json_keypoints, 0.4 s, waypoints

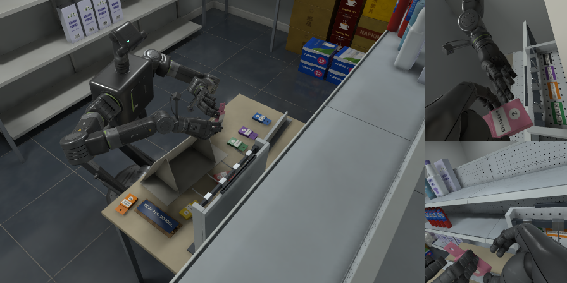R 532 -144 369, 14 80 -58, 99 -12 8, 34, tips 15 23 124, 24 71 125, 6 71 125, -10 40 66, -22 39 60. L 531 -76 368, 95 -26 -16, 15 84 -52, 45, tips 15 -16 124, 24 -76 125, 6 -76 125, -10 -43 56, -22 -42 51. Base. Camera 905 -1061 1279, -26 65 -71, 93 38 0
{"right": {"points": [514.3, -240.7, 438.2, 505.1, -140.8, 367.0, 558.1, -147.4, 371.2], "thumb": [14.7, 22.5, 124.0], "index": [23.7, 71.0, 125.2], "middle": [6.1, 71.2, 125.2], "ring": [-10.1, 40.0, 65.8], "little": [-21.5, 39.2, 59.6]}, "left": {"points": [417.0, -44.1, 386.8, 536.0, -48.3, 351.0, 526.4, -103.2, 384.5], "thumb": [14.7, -16.2, 124.2], "index": [23.6, -76.0, 125.2], "middle": [6.0, -76.4, 124.8], "ring": [-10.2, -42.7, 55.5], "little": [-22.0, -41.9, 50.8]}, "base": [0.0, 0.0, 0.000]}

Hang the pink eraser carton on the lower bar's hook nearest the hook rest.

{"right": {"points": [523.6, -205.9, 408.4, 512.4, -104.3, 339.9, 566.2, -110.6, 343.4], "thumb": [14.9, 22.3, 123.9], "index": [23.7, 71.7, 125.4], "middle": [6.1, 71.9, 125.3], "ring": [-10.5, 40.1, 65.8], "little": [-21.1, 39.5, 59.9]}, "left": {"points": [416.9, -44.7, 386.5, 534.8, -55.1, 354.5, 527.3, -97.7, 380.6], "thumb": [15.1, -28.1, 122.4], "index": [23.0, -69.7, 124.3], "middle": [6.5, -70.5, 123.6], "ring": [-10.4, -43.0, 55.2], "little": [-21.5, -41.8, 50.8]}}
